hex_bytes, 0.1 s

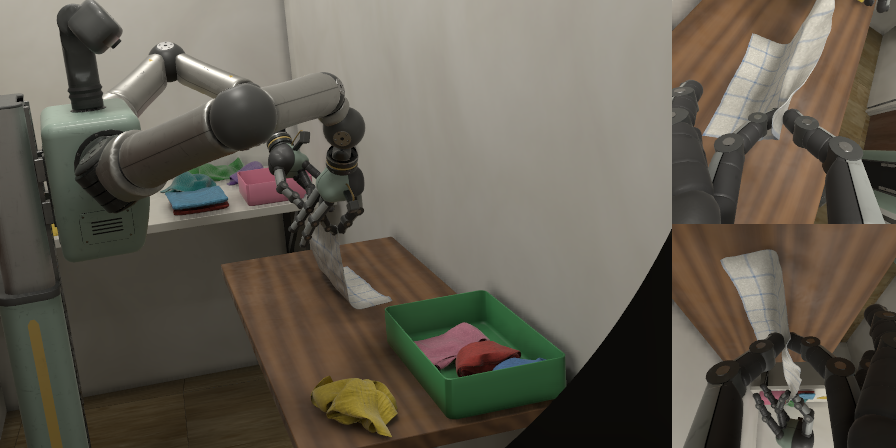R -43 503 1740, -13 91 40, -94 1 -33, 0, tips 0 -8 146, 23 77 145, 0 7 148, -23 85 143. L -122 503 1966, 27 68 -68, -80 -23 -55, 0, tips 0 8 146, 23 -78 145, 0 -7 149, -23 -87 141. Base. Camera 686, -3 27 96, 100 9 0

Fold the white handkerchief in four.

81B82E837800800800FFF8008008008008008008008008008008008007C881B82A800800800FFF800800800800800800800800800800800800800800800
